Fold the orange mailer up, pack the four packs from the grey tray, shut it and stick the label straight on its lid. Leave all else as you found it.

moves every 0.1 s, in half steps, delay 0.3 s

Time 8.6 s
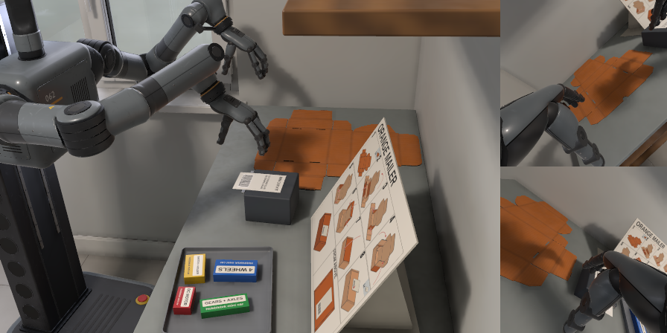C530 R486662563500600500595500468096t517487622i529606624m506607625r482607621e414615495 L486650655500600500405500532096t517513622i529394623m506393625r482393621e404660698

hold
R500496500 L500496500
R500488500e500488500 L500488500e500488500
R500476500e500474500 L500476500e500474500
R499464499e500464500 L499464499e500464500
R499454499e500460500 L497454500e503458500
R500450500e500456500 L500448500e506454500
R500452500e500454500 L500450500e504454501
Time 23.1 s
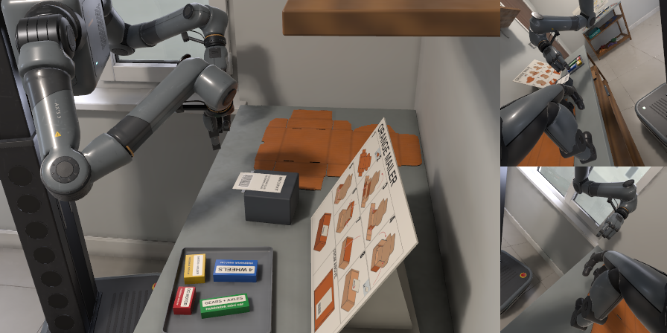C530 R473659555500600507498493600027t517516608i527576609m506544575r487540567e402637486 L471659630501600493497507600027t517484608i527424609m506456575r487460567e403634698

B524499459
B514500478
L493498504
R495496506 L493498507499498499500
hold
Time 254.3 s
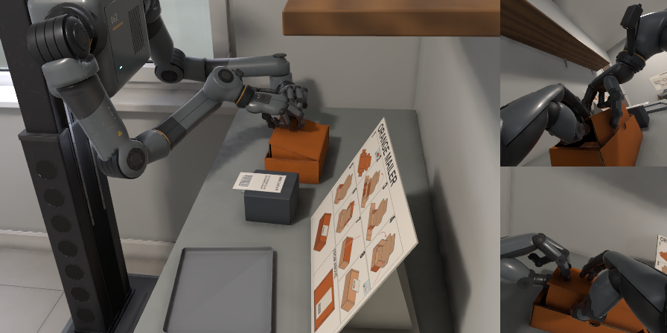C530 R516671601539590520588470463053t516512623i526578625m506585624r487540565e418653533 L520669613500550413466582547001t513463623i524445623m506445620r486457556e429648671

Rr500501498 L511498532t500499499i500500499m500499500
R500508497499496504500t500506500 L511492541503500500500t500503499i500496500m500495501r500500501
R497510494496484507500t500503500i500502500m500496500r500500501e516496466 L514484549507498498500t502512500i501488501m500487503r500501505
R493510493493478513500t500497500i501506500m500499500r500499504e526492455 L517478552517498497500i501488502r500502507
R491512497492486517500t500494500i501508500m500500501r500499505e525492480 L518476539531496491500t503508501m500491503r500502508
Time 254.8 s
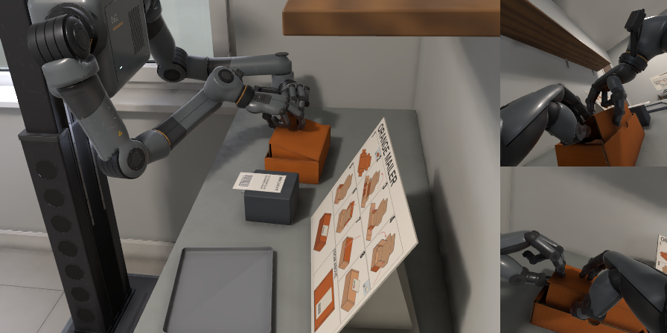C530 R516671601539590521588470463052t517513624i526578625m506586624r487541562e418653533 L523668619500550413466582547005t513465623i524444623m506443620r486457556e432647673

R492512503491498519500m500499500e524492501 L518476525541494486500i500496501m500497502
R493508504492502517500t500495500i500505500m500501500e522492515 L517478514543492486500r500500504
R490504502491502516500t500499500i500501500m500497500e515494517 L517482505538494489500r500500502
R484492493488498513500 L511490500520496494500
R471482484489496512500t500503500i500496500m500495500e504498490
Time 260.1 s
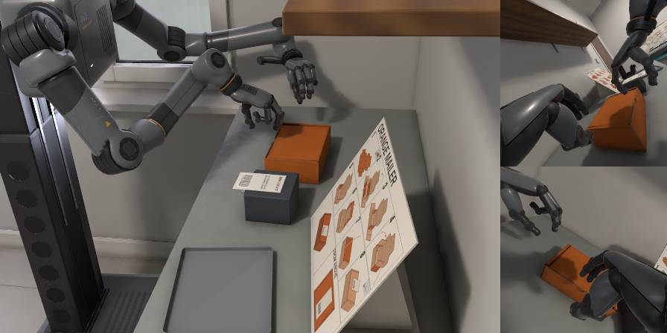C530 R500668599513599511597490478052t517513624i527581625m506581625r487540566e416647529 L529662632513578439469562572030t516477623i526430625m506430625r487460566e431634680

R503498494 L504500493500502500500
R501498496 L503500494
R501500496 L503500494
R500502497500502500500 L501500496
R499500499
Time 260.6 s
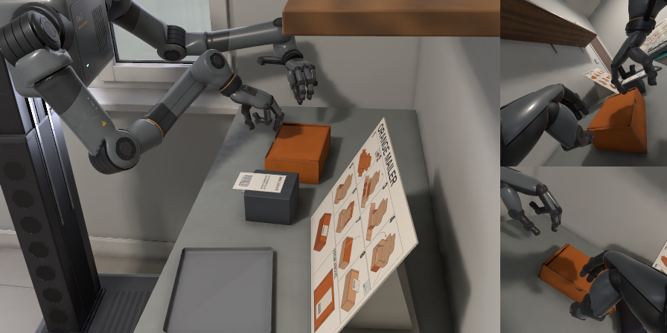C530 R500668597513599511597490477052t517513624i527581625m506581625r487540566e415647529 L529662631512578439470562573030t516477623i526430625m506430625r487460566e432633679

hold
hold
hold
R476496450489504473500t500503500i500497500m500497500e473504438 L509500476518498495500
R449494402476508447500t500509500i499491500m500491500e437506386 L517500450535496489500
R436496382473508438500t500512500i499488500m500488500e419498376 L518498434541496486500
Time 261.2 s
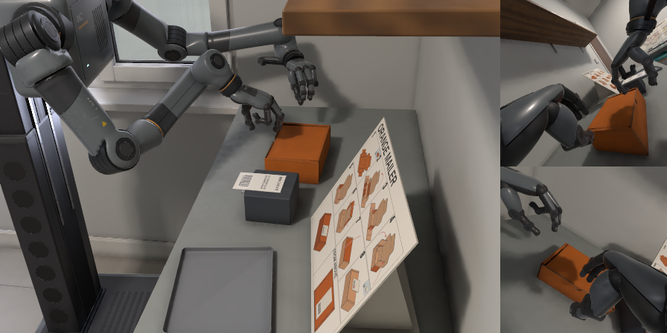C530 R500668597513599511597490476052t517513624i527581625m506581625r487540566e415647529 L530662630512578439470562573030t516477623i526430625m506430625r487460566e432633679

R437500383473506436500t500511500i499488500m500488500e420486386 L517498436542494485500
R445506390473506436500t500503500i500498500m500498500e429472397 L518502440542494485500
R450512392473506438500t501515496i499492498m500493497r500500498e442462410 L521502446538496486500
R456524392479504444500t500502500i500498500m500498500r500500501e454456423 L515500467524496492500
R459540392484498449500t500507498i500495499m500495499r500500499e463458437 L504500487508498497500
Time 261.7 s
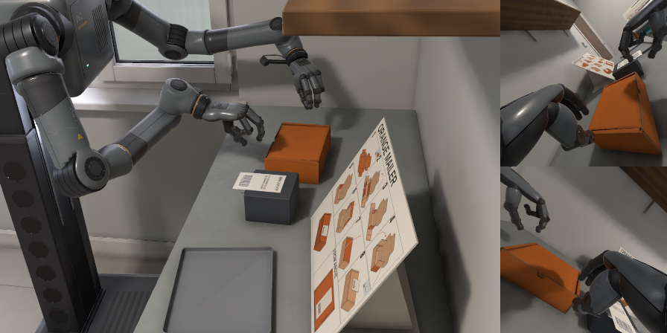C530 R488666570558581489578441478028t517524624i525569625m506568625r487540566e396645499 L534663617523592467472538588030t516477623i526430625m506430625r487460566e435631677

R466546413490496461500t502517494i499490497m500490497r500500498e478470460
R474542434492498471500t500500501i500499500m500499500r500500501
R488524466t501509498i500495499m500496499r500500499
R497510489498500496500t499487504i501507502m500507503r500500502
Rt499491502
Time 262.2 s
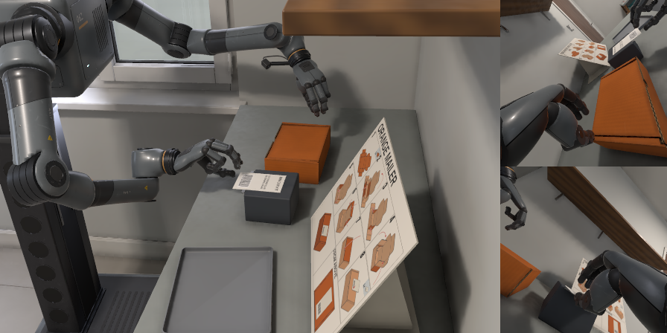C530 R478673544587545479543410489005t518539620i525560622m506560622r487540565e388636485 L537663612527594481472527592030t516477623i526430625m506430625r487460566e437630676

Rm500505502
Ri500502501
hold
R500498500 L499498499
hold
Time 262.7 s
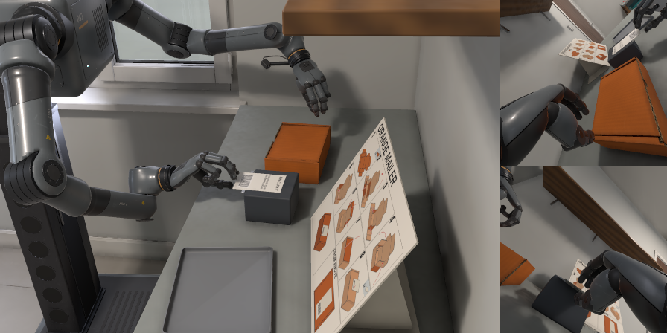C530 R477675541589541479539409490022t517528623i525566625m506566625r487540567e388636485 L537663612527594481472527592030t516477623i526430625m506430625r487460566e437630676

hold
hold
R514500497
R528500494
R534500493
R531500493
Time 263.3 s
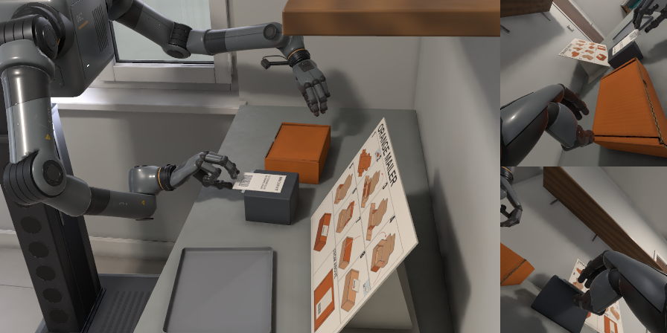C530 R478675540589541479540409490022t517528623i525566625m506566625r487540567e388636485 L537663612527594481472527592030t516477623i526430625m506430625r487460566e437630676

R518500495
hold
R500498500
Rt500503500i500497500m500497500
Rt500505500i499494500m500495500
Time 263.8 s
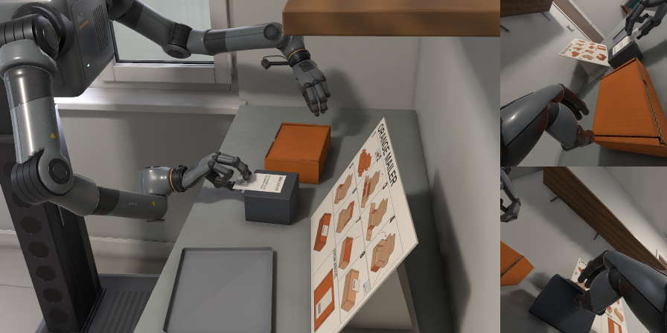C530 R485675539589541479539409490022t517528623i525566625m506566625r487540567e391636486 L537663612527594481472527592030t516477623i526430625m506430625r487460566e437630676

Rm500494500
Rt500504500i499494500m500494500
Rt500504500i499494500m500494500
Ri499494500m500494500
Rt500504500i499494499m500494499
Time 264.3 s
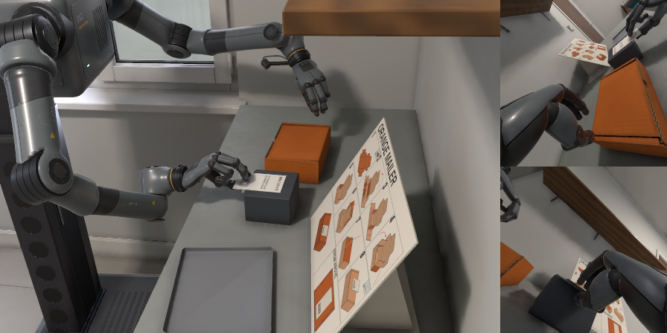C530 R485675539589541479539409490011t517533623i525560625m506560625r487540567e391636486 L537663612527594481472527592030t516477623i526430625m506430625r487460566e437630676

Rt500504500i500495499m500494499
Rt500504500i500498499m500499499
Ri500499500
Rt501505498i500497499m500497498r500500499
Rt501510496i499493497m500493497r500500497
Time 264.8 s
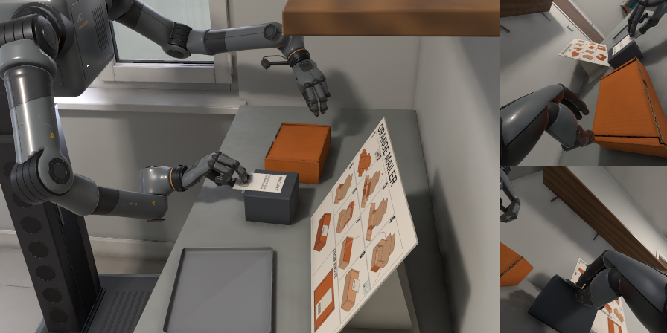C530 R485675539589541479539409490001t517537624i524554625m506554625r487540567e391636486 L537663612527594481472527592030t516477623i526430625m506430625r487460566e437630676

Rt502514495i499490496m500490496
R500498500t501512495m500491496r500500497
R500488500r500500497
R500474500r500500497
R501458499r500500497
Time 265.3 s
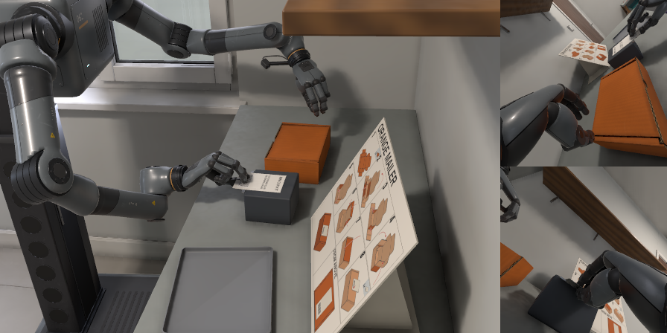C530 R485675539589540479539409490000t517540623i524554624m506554624r487540564e391636486 L537663612527594481472527592030t516477623i526430625m506430625r487460566e437630676

R503444500r500500497
R504440498m500494497
R504440498r500501497e504478482
R501442499e504478482
R497442500e500480483
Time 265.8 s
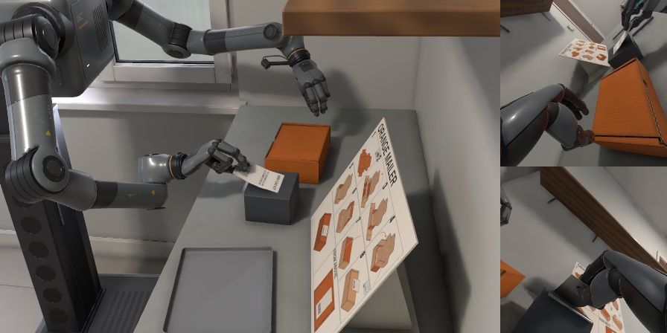C530 R486663539589541479540409490000t517540622i524553624m506552624r487540559e390632482 L537663612527594481472527592030t516477623i526430625m506430625r487460566e437630676

R490442502r500501499e495482485
R486446503e494482486 L499498501
R489468503
hold
hold
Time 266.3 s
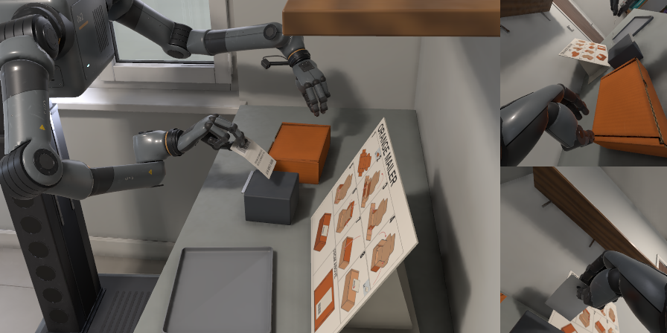C530 R484647539589541479540409490000t517540622i524553624m506552624r487542557e390626477 L537663612527594481472527592030t516477623i526430625m506430625r487460566e437631676

hold
R524502542
R546504585497500500500
R557506606e567564583
R557506606e567552586
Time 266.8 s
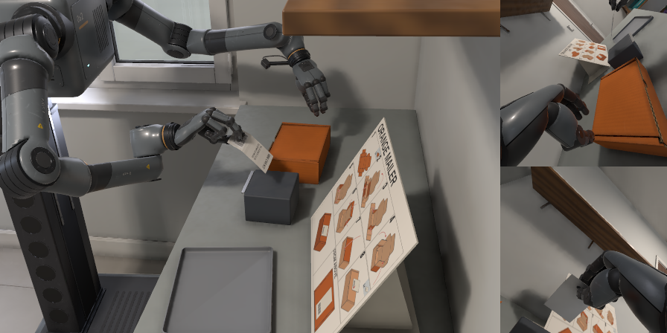C530 R485646542589540479539409490000t517540622i524553624m506552624r487542557e391629479 L536663612527594481472527592030t516477623i526430625m506430625r487460566e437630676

R555506602499500501500e565542589
R552506599e560530590
R552506602499498501500
R552506599497498503500
R545504584
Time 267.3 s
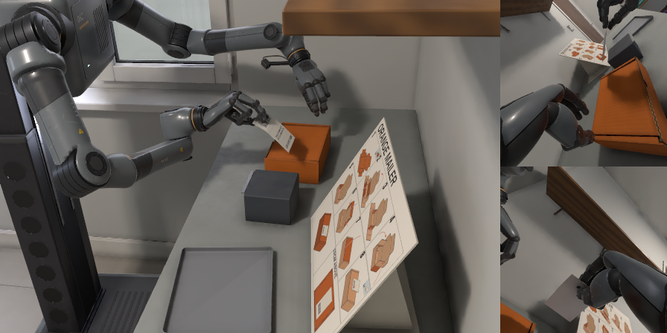C530 R501648570589540477539408492000t517540622i524553624m506552624r487542557e409642503 L537663612527594481472527592030t516477623i526430625m506430625r487460566e437631676

R533502561
R516502532
R505502510500498500500
hold
hold
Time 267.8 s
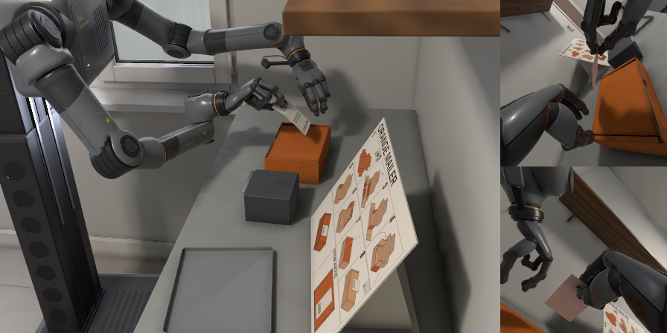C530 R511649590588541477540409493000t517540622i524553624m506552624r487542557e419644523 L537663613527594481472527592030t516477623i526430625m506430625r487460566e437630676

R513514495
R525528491499500501500
R532532489
R528534491497498500500
R515540495
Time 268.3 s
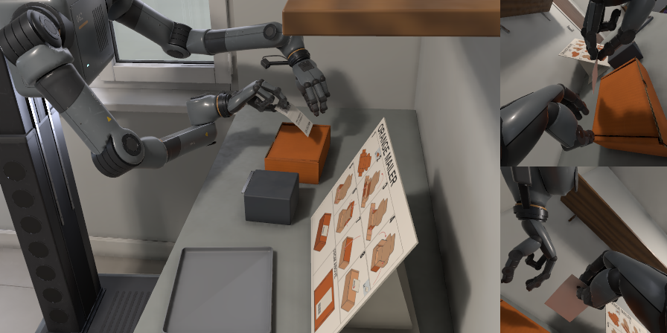C530 R514652589588541477541409494000t517540622i524553624m506552624r487542557e419644523 L537663612527594481472527592030t516477623i526430625m506430625r487460566e437630676

R504544498
R493534502502500504500
R486524503503500508500 L498500490501500501500
R486520503503500508500e494504500 L487500441509504511500
R489522503502500510500e496504502 L476502389516508521500
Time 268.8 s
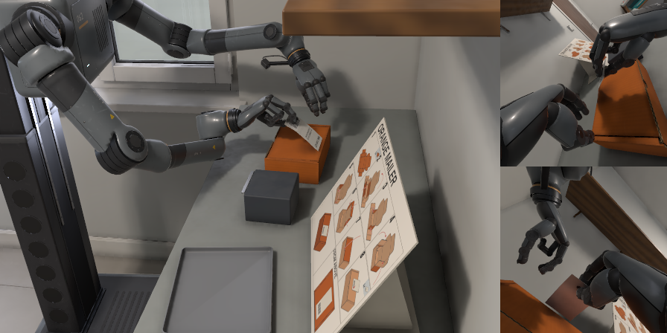C530 R517663588588542478542409495000t517540622i524553624m506552624r487542557e420644525 L537663612527594481472527592030t516477623i526430625m506430625r487460566e437630676

R493524499502500510500e494504503 L478506380519508524500
R493524499503500508500t501510497i499491496r500501500 L482510400519508524500
R493520502503500506500 L488518437518508522500
R496516504500500506500 L493526466515506519500
R497510503 L497538486510504512500
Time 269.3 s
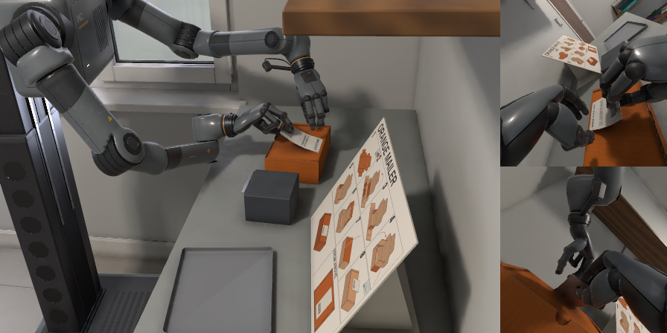C530 R514669588584549479549413493000t517540622i524553624m506552624r487542557e418645526 L532665589509599493475509596030t516477623i526430625m506430625r487460566e448626662

R500502500501500501500 L498546496
R500500500 L499532499
L499512501
hold
Lt501500500
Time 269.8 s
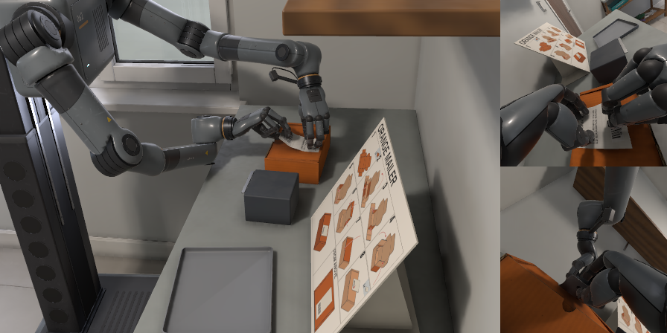C530 R514672589583552479551414492000t517540623i524552624m506552624r486543557e417645526 L530673584500600500477500597030t516477623i526431625m506431624r487460566e452623653

Rt501508498i500494498m500496498
Rt500503499i500498499m500499499 Li500499500
Rt500499500i500501500m500501500 Lt502499501m500499501
Rt500498500i500501500m500501500
Rt500498500i500502500m500502500
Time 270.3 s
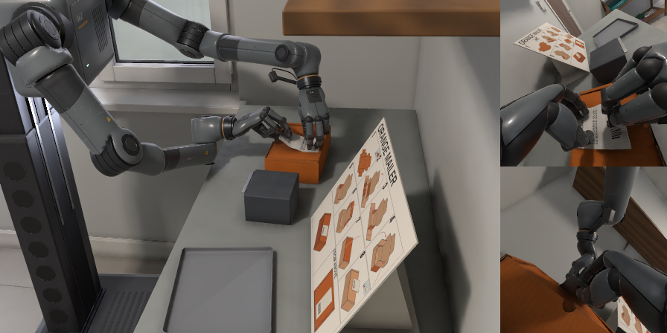C530 R514671589583552479551414492000t517540623i524553624m506552624r486543557e417645526 L530673585500600500478500597030t516477623i526430625m506430624r487460566e452623653

Rt500498500i500503500m500503500
Rt500495500i501507500m500507500r500499502
Rt500493500i501507500m500507500r500499505 Lt502500500
Rt500493500r500497507 Lm500498500
Rt500494500m500503501r500498507
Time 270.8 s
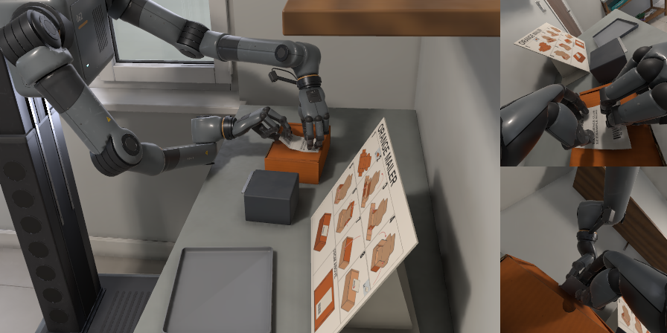C530 R514671589583552479551414492004t516535623i524556624m506556624r486543557e417645526 L530673585500600500478500597030t516476624i526430625m506430625r487460566e452623653

R500500500t501494500i500503501m500504501r500499505
R494498500r500500503 Li500501500
R487496502t501495500i500504501m500504500 Lt502500500
R478496506i500503500r500500501 L499510501t502500499
R471496511t499496500i500504500m500503500 Lm500499501
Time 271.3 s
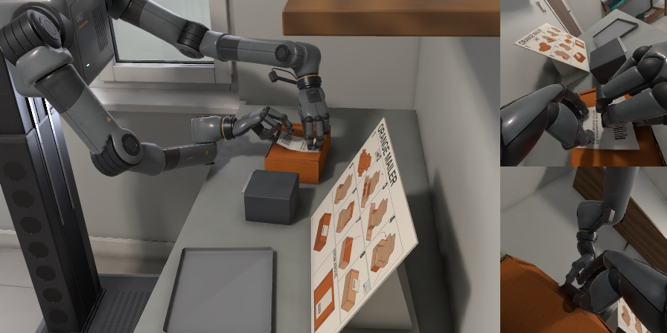C530 R514671589583551479551414492021t517526623i525563625m506563625r487540566e417646526 L530673585500600500478500597030t517476624i526430625m506429624r487460566e452623653

R461496512t499496500m500503500 Lt499500499i500498500
R452494510t500496500i500503500m500503500 Lt498500500i500496501
R452488487t500493499i501506500m500506500 Li500496501
R455482460
R459480447
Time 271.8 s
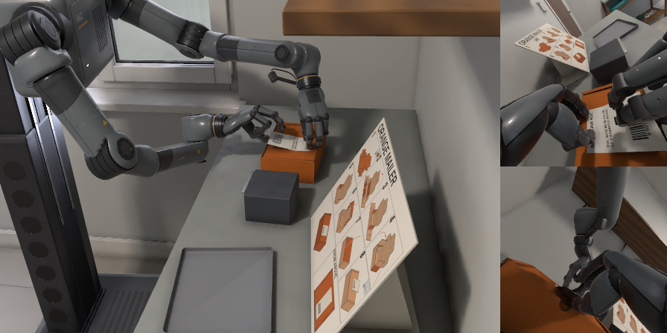C530 R505670591583551479551414492030t517521623i525568625m506568625r487540567e413648525 L530673584500600500478500597029t518476623i526431624m506430624r487460566e451624653

R457480446e473494438 Li500498500
R458478449
R462480453t500501501 Li500497500
R477488470t500502501 Li500497501m500498502
Rt500503501
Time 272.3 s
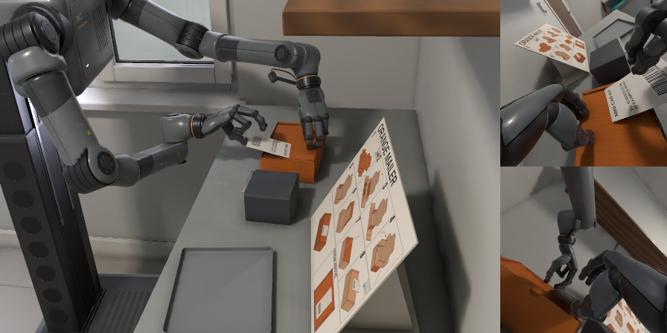C530 R492664578583552480551414492042t517515623i526573625m506573625r487540567e404647509 L530673584500600500478500597029t517476623i526431624m506430624r487460566e451624653

hold
Rt500502500
Rt500502500
Lm500497501
R504502498t500502500
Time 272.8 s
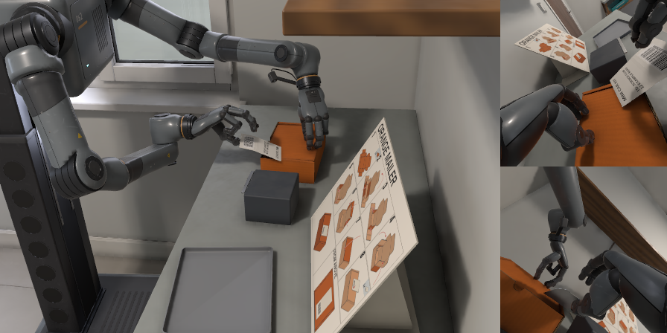C530 R489662575583552479551414492039t517518624i526573625m506573625r487540567e402646505 L530673584500600500478501597030t517476623i526429625m506430625r487460566e451624653

hold
Li500499500
R501502499
hold
hold
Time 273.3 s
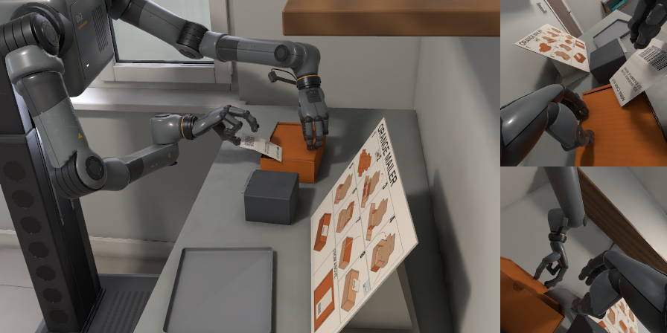C530 R489662574583551479551414492037t517520624i526573625m506573625r487540567e402646505 L530673584500600500477500597030t517476623i526429625m506430624r487460566e451624653

hold
R500504500499500499500t500501500i500499500m500499500 L502478504499498499500
R499506501498500496500t500505499i500497499m500497499r500500499 L502452510496496493500
R496504502498500496500t500509499i500495499m500495499r500500497 L502450527490494485500i500501500m500501500
R493504502498500496500t500507499m500497499 L500470550484492479500m500502499
R494506503498500493500t501506499i500497500m500497499r500500497 L502482579480490475500
R497506503t500501500i500499500m500500499r500500497 L506488602480490475500
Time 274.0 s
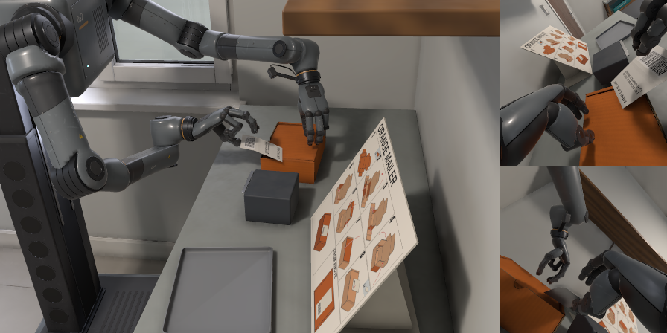C530 R489663574584550479549413493033t517522623i526571624m506571624r487540566e402646505 L531667586504600497476504597031t517476623i526429625m506428626r487460566e449625659

R497506503498500496500t500502500i500499500m500499500r500500497 L508496602484492479500
R496506502498500496500t500499500i500501500m500501500r500500497 L508500582488496486500
R496506499500500494500t500502499i500499499m500499500r500500497 L504500545494498492500
R497504497500500494500t500499500i500501500m500501500 L502500516
R496506499497500494500t500501500i500499500m500499500r500501498
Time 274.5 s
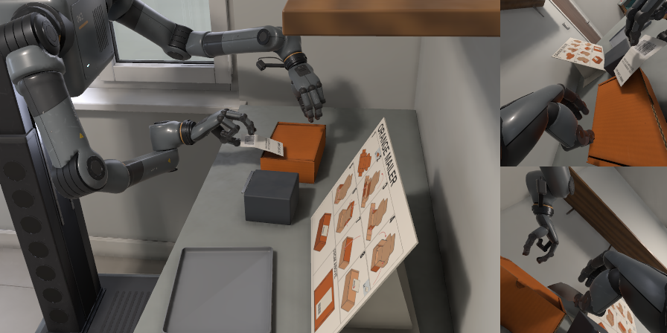C530 R488665575586545478545411494023t517528623i525568624m506568623r487540561e402647506 L532663608526595483471525592030t517476623i526430625m506430625r487460566e435632677

R497506500498500496500t500501500r500501498
R499504501500500497500t500505499i500495499m500496499
Rt500505499m500496499r500501499
Ri500496500m500496500r500501499
Rt500500501i500499501m500499501r500501499
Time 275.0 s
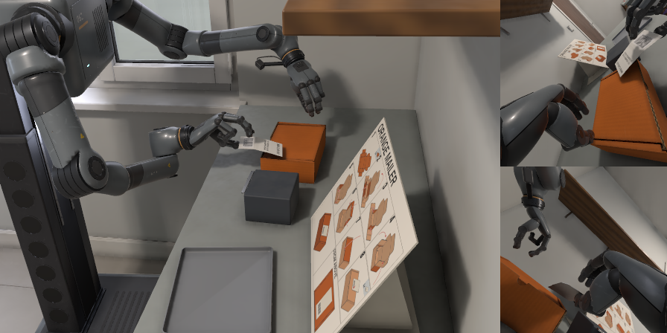C530 R487666575588541478541409495022t517529622i525567624m506568623r487541558e402647506 L533663612528594481471527592030t517476623i526430625m506430625r487460566e434632678

Rt500501500i500499500m500499500r500501499
Rt500502500m500499500
Rt501505499i500496499m500496499
Ri500497500m500497500
Rm500497500
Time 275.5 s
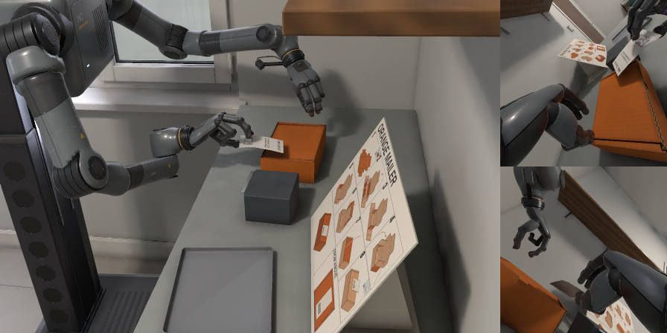C530 R487666575589541478541409495014t517533622i525563624m506564623r486543556e402647506 L533663612528594481471527592030t517476623i526430625m506430625r487460566e434632678

Rt500502500i500498500m500498500
Rt500502500i500498500m500498500
Rt500502500i500498500m500498500
Rt500502500i500498500m500498500
Rt500502500i500498500m500498500
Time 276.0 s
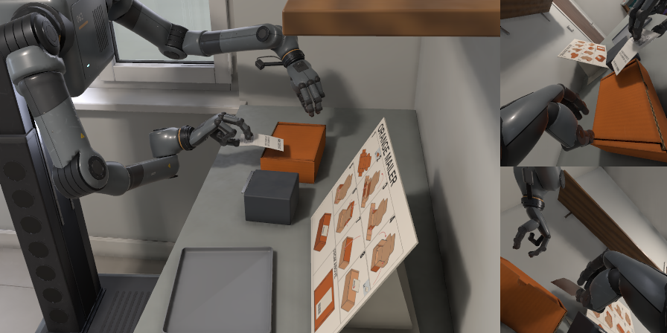C530 R487666575589541478541409495005t518538621i525559623m506560623r486543556e402647506 L533663612528594481471527592030t517476623i526430625m506430625r487460566e434632678

Rt500502500i500498500m500498500
Rt500503500i500498500m500498500
Ri500498500m500498500
Rt500503499i500497499m500498499
Rt500503499m500497499
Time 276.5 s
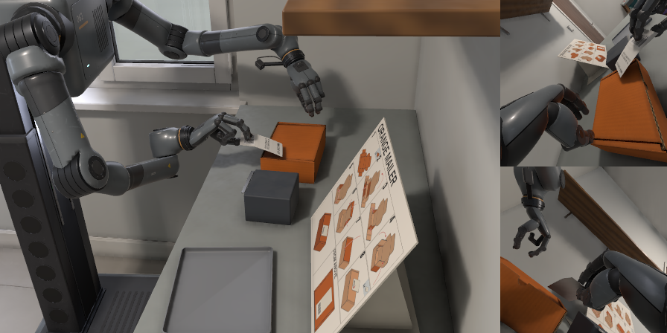C530 R487666575589541478541409495000t518540621i524556623m506557623r486543556e402647506 L533663612528594481471527592030t517476623i526430625m506430625r487460566e434632678

Ri500497499
Rt500503499
hold
R497498500m500499500
hold
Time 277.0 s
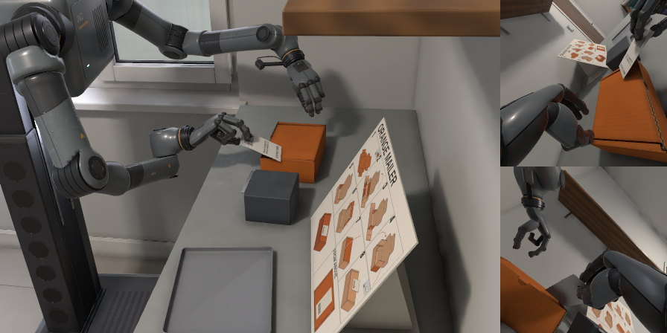C530 R487666575589541478541409495000t518541621i524555623m506555623r486543556e402647506 L533663612528594481471527592030t517476623i526430625m506430625r487460566e434632678

hold
Rm500498499
hold
hold
R503482500
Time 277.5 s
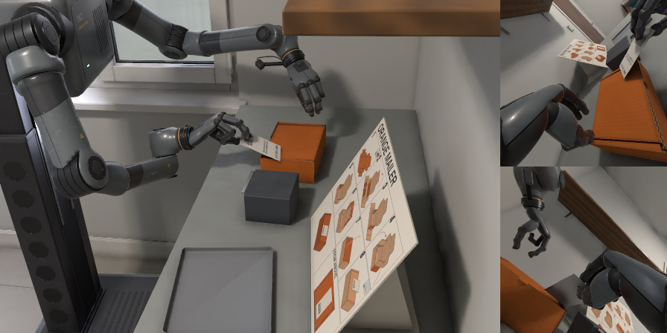C530 R487666575589541478541409495000t518541621i524555623m506555623r486543556e402647506 L533663612528594481471527592030t517476623i526430625m506430625r487460566e434632678

R507460498
R513436495
R520424499500502500500e520488491
R536442523500508500500
R556470548500516500500
